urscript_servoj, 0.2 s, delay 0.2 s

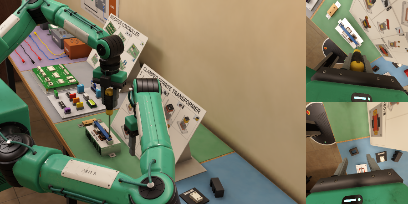R joints 106 68 -86 125 -73 102 -22, 437 -313 181, 0 1 -100, 99 -16 -1, 60. L joints 125 9 -104 97 124 -80 111, 480 -65 219, -1 -1 -100, 51 -86 0, 31. Torso joints 498. Camera -213 -1099 922, 57 66 -49, 77 -63 6
servoj([1.8582, 1.1851, -1.4995, 2.1775, -1.2770, 1.7727, -0.3849]) # right
rq_move(115) # right
servoj([2.1791, 0.1639, -1.8117, 1.6902, 2.1654, -1.3913, 1.9340]) # left
rq_move(182) # left
set_torso([0.498])

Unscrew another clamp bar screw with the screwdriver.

servoj([1.8594, 1.1834, -1.4988, 2.1756, -1.2754, 1.7742, -0.3846]) # right
servoj([2.3012, 0.1267, -1.9488, 1.6995, 2.2917, -1.2808, 2.7069]) # left
rq_move(255) # left
